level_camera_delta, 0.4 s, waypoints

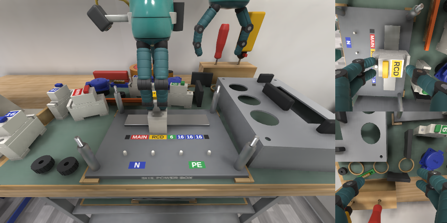R 138 73 378, 0 100 0, -100 0 0, 90, tips 0 -55 145, 12 52 147, -12 52 147. L -20 118 217, 1 100 0, 0 0 100, 51, tips 0 34 145, 12 -34 147, -12 -34 146. Base. Head 0 37. Camera 216, 0 60 80, 100 0 0

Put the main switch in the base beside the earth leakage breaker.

R481559532501500500493t500505500i500496500m500496500 L459484510500532501504t500503500i500499500m500499500 B500500500 E500499
